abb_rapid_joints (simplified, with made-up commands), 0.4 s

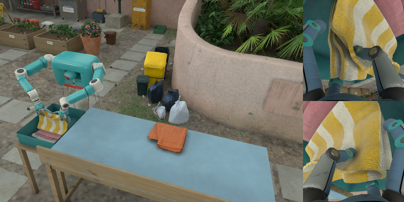R joints 82 35 -82 80 95 -62 -120, 545 -60 813, 0 29 -96, -100 2 1, 4, tips 0 -3 121, 63 0 123, 0 14 125, -101 0 104. L joints 87 44 -92 77 115 -61 -138, 556 139 825, -10 -32 -94, 99 -1 -10, 4, tips 0 6 122, 60 0 123, 0 -11 126, -97 0 107. Torso joints 389. Base. Camera 1912 1269 2095, -82 -21 -54, -28 96 5
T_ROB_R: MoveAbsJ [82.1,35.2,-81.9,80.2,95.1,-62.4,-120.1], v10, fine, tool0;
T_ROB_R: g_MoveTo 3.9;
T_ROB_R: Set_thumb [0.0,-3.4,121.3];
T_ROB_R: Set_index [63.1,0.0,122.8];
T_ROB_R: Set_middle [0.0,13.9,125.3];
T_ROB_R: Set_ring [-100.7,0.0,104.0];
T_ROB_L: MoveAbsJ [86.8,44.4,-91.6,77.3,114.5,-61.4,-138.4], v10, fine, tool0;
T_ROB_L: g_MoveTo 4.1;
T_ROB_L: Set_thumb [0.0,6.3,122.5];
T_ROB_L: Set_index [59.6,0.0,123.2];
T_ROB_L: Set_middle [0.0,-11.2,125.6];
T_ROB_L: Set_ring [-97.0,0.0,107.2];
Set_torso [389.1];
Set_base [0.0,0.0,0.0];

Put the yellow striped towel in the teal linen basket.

T_ROB_R: MoveAbsJ [81.8,37.2,-83.6,86.8,89.3,-58.9,-114.1], v80, fine, tool0;
T_ROB_R: g_MoveTo 0.0;
T_ROB_R: Set_thumb [0.0,17.7,104.9];
T_ROB_R: Set_index [63.5,0.0,122.7];
T_ROB_R: Set_middle [0.0,-23.0,95.9];
T_ROB_R: Set_ring [-100.3,0.0,104.4];
T_ROB_L: MoveAbsJ [87.1,47.7,-93.6,85.9,108.3,-54.6,-132.4], v100, fine, tool0;
T_ROB_L: g_MoveTo 0.0;
T_ROB_L: Set_thumb [0.0,-16.0,105.9];
T_ROB_L: Set_index [59.3,0.0,123.2];
T_ROB_L: Set_middle [0.0,26.1,95.4];
T_ROB_L: Set_ring [-96.9,0.0,107.2];
Set_base [-0.3,0.0,0.0];
